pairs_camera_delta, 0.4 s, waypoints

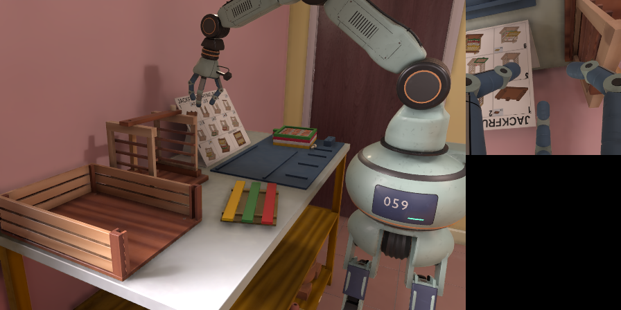R -110 -192 1253, -22 88 42, -91 -2 -42, 61, tips 0 -39 146, 34 20 146, -33 19 147. Base. Camera 1253, 2 -96 -30

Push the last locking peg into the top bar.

position x=+133 y=+14 z=+86 rotation rx=+0.1 ry=+12.3 rz=+7.1 grip=+1 thumb thumb_x=+0 thumb_y=+0 thumb_z=+0 index index_x=+0 index_y=+0 index_z=+0 middle middle_x=-1 middle_y=+0 middle_z=-1 | base forward=+0 left=+0 turn_left=+0.0
